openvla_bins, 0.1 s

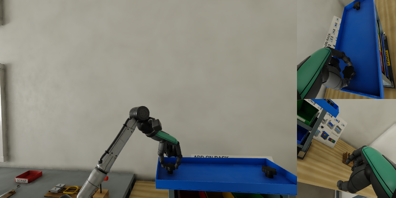R 484 305 132, 17 94 31, 34 -35 87, 33, tips 15 14 125, 15 80 125, 6 43 74, -10 40 66, -21 39 60. L 78 241 478, 5 100 0, -92 4 -38, 11, tips 2 -29 124, 28 -66 125, 6 -45 70, -10 -42 62, -22 -41 56. Base. Head 30 -5. Camera 603, -5 -100 1

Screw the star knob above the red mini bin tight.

128 128 128 128 128 128 87 128 128 128 128 128 128 128 128 128 128 128 128 128 128 128 128 128 128 128 128 128 0 128 128 128 128 128 128 128 128 128 128 128 128 128 128 128 128 128 128 128 128
